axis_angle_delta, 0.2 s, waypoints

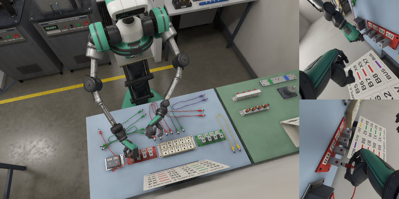R 723 -258 924, 80 -37 -47, 44 89 5, 2, tips 17 34 106, 18 57 108, 7 45 63, -10 43 56, -22 42 51. L 683 -71 1055, 98 -11 -17, 12 99 1, 14, tips 17 -27 106, 17 -68 107, 6 -43 74, -10 -40 66, -22 -39 60. Base. Camera 912 -164 2021, -45 14 -88, 34 94 -3

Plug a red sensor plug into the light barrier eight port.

right position: 0.0 -0.1 -0.7; rotation: -0.69 0.70 -0.18 0.2; gripper: 0.0; thumb: 0.3 1.8 -1.0; index: 0.4 -1.8 -1.2; ring: 0.0 0.0 0.0; little: 0.0 0.0 0.0
left position: 0.1 0.0 0.0; gripper: 1.4; thumb: 0.0 0.0 0.0; index: 0.0 0.0 0.0; middle: 0.0 0.0 0.0; ring: 0.0 0.0 0.0; little: 0.0 0.0 0.0
